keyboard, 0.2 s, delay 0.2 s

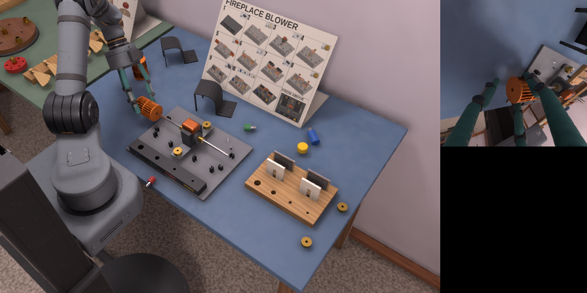R -289 889 939, 28 82 -51, 90 -3 44, 64. Base. Camera 940, -3 76 65, 100 3 0

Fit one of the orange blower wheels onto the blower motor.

> d4 r1 s3 x11
